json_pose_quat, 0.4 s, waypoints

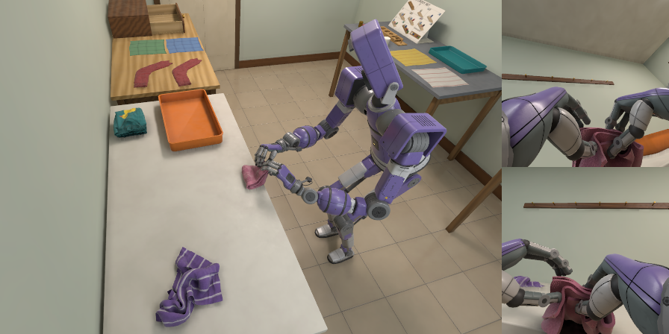R 569 -73 59, 65 55 -52, 68 -10 73, 4, tips 16 32 125, 21 52 126, 9 52 127, -13 48 122. L 557 -27 82, 63 -73 -27, -32 7 -94, 31, tips 15 -24 124, 21 -69 125, 4 -69 125, -13 -69 122. Base. Camera 940 838 1034, -23 -66 -71, -96 28 5
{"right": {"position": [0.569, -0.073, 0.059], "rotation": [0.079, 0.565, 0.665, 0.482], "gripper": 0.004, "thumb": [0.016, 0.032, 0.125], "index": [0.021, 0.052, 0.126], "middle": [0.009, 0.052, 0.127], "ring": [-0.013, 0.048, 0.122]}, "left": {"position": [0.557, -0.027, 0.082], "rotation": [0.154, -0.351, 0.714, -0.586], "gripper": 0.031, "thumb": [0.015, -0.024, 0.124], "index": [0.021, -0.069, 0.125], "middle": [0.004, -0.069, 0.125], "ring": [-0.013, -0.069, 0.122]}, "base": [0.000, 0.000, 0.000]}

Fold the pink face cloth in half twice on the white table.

{"right": {"gripper": 0.000, "thumb": [0.019, 0.071, 0.107], "index": [0.019, 0.029, 0.115], "middle": [0.005, 0.039, 0.120], "ring": [-0.012, 0.047, 0.121]}, "left": {"position": [0.563, -0.024, 0.077], "rotation": [0.114, -0.402, 0.723, -0.550], "gripper": 0.023, "thumb": [0.015, -0.025, 0.124]}}
